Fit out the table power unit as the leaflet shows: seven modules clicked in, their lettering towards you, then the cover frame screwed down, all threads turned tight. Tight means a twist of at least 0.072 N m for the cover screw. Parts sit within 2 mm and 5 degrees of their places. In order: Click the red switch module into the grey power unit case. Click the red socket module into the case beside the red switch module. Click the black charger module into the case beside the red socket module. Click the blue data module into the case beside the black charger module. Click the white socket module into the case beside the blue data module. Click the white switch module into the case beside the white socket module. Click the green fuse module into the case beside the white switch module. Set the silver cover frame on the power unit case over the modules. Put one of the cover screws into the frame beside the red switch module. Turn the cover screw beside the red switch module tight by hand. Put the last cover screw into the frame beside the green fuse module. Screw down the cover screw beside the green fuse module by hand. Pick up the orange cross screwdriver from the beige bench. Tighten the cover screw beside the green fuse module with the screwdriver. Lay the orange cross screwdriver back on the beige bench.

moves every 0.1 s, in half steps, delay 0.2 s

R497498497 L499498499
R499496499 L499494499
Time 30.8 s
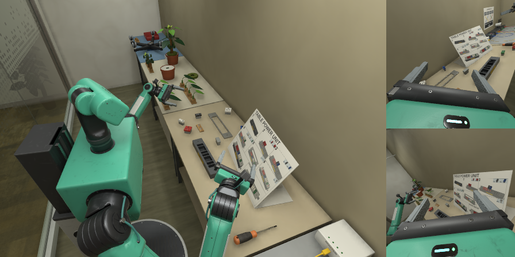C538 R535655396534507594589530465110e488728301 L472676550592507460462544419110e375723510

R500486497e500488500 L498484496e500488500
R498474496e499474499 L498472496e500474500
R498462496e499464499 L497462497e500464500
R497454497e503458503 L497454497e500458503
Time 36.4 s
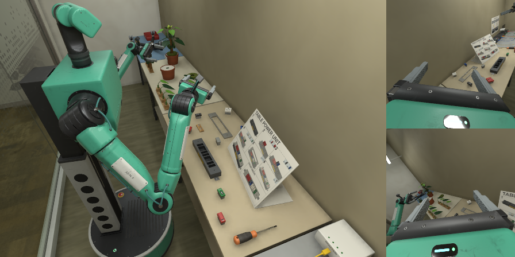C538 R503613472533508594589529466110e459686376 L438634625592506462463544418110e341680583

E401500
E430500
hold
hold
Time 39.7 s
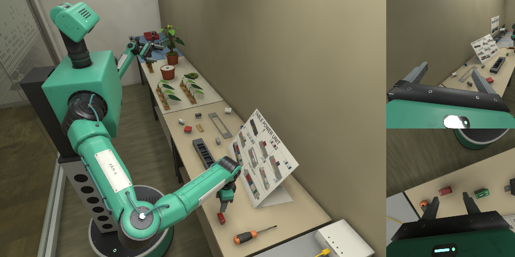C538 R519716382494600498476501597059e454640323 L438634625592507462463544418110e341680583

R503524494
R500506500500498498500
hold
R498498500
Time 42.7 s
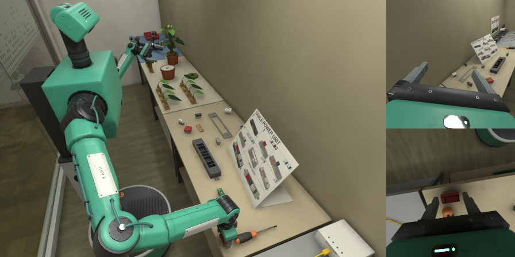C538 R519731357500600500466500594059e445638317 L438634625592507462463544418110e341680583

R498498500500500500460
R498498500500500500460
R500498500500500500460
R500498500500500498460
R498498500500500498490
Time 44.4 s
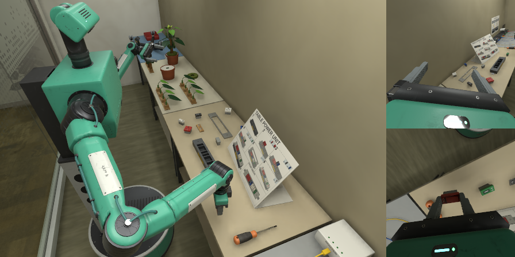C538 R516712387500600499501501600043e453639322 L438634625592507462463544418110e341680583

R481500621502540500500
R481500623502540500500
R481500623502540500500
R479500621500540500500
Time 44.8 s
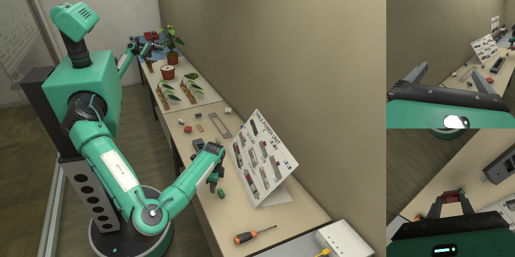C538 R512712415500600500531500595043e463649335 L438634625592507462463544418110e341680583

R479500621500540500500
R481498621502540500500
R481498621502540500500
R481500621500540500500
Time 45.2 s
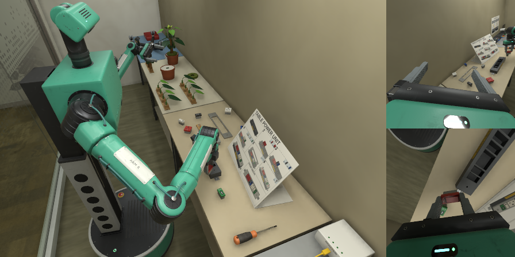C538 R508712442500600500558500582043e473659355 L438634625592507462463544418110e341680583

R481500621500540498500
R481498621502540498500e514534616
R479498621502540500500e506532619
R480500617502538500500e502522619
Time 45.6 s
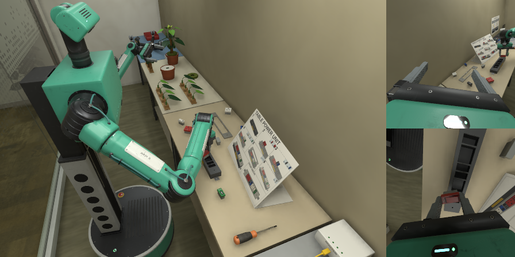C538 R505713469500600500580500560043e479667380 L438634625592507462463544418110e341680583

R482502611500536498500e498514612
R485510587500528498500e495512590
R490522555502518498500
R495522526502510500500
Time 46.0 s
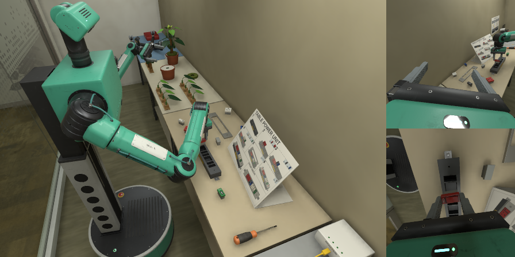C538 R501714493500600499593500537043e479671403 L438634625592507462463544418110e341680583

R497510506
hold
hold
hold
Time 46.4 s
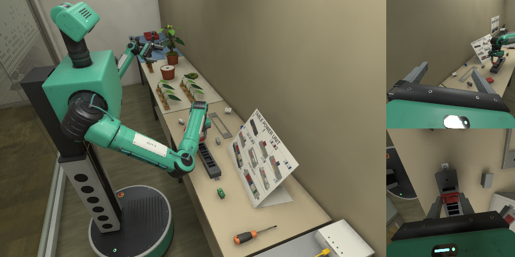C538 R501717497500600500594500533043e477672407 L438634625592507462463544418110e341680583

R496498498
R494502499
R492506499
R492506499
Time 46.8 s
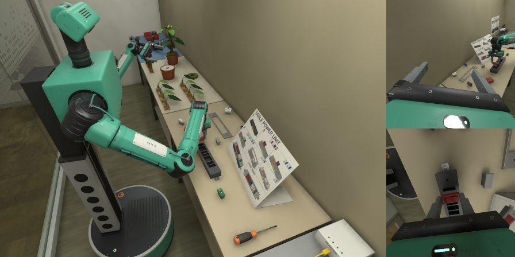C538 R500717497500600500594500533043e477672407 L438634625592507462463544418110e341680583

R496508498
R498510498
R498510498
R498510498
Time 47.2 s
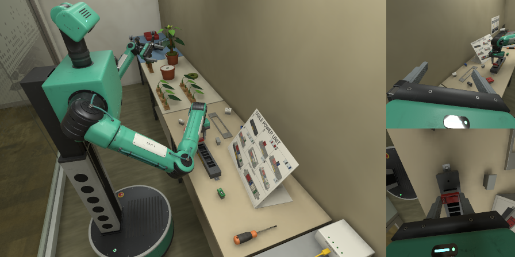C538 R499720497500600500594500533043e477673407 L438634625592507462463544418110e341680583

R498510496
R498510498
R498508498
R498510498
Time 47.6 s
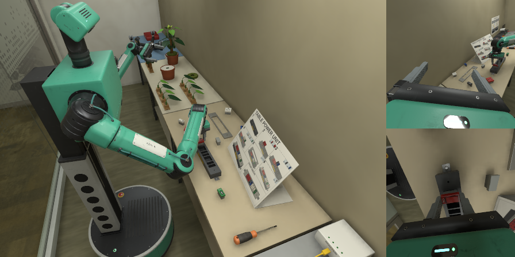C538 R499722497500600500594500533043e476673407 L438634625592507462463544418110e341680583

R500510498
R500510498
R498512498
R498514498
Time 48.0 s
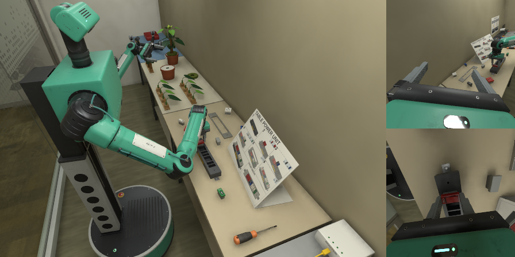C538 R499724497500600500594500533043e476674407 L438634625592506462463544418110e341680583

R498512498
R498514498
R498518498
R498520498
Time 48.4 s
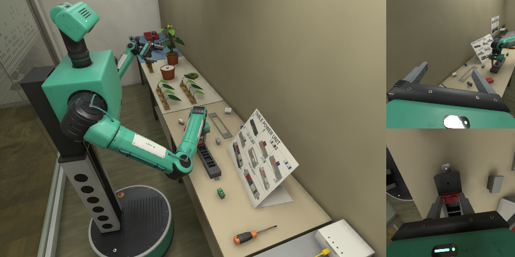C538 R499726497501600500594499533043e475674407 L438634625592506462463544418110e341680583

R500522498
R498520498
R500498498
hold
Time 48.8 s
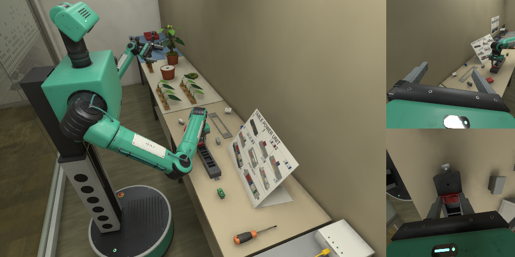C538 R499727497500600500594500533043e475674407 L438634625592506462463544418110e341680583

hold
hold
hold
hold
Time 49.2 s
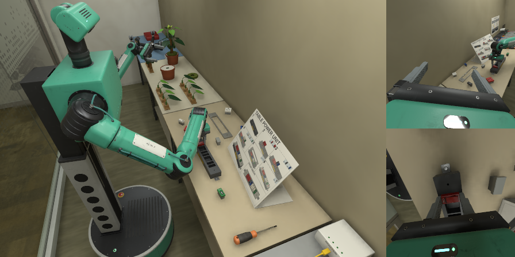C538 R499727497500600500594500533043e475674407 L438634625592507462463544418110e341680583

R498498500500500500517 L498498498500500500460
L498498498500500500460
L498498498500500500465
hold
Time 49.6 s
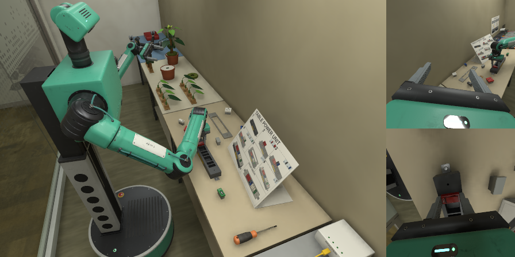C538 R499727497499600499594501533043e475674407 L438634625592507462463544418074e341680583

hold
hold
R498496496 L499500494
R501480492502502500500 L506512483500498502500
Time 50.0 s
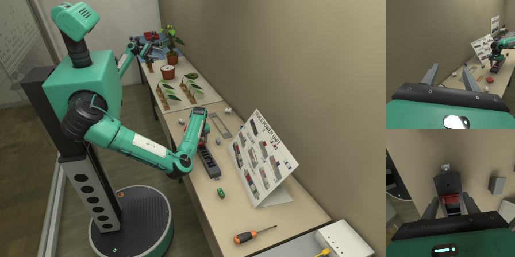C538 R499727497500600500594501533060e475674407 L438634625592507462463544418060e341680583

R502464484504506500500 L513526467499498506500
R508464459512520501500 L524546448497496512500
R515472429520536504500 L531560433496494516500
R520484406526548505500e463528388 L535570419496494518500
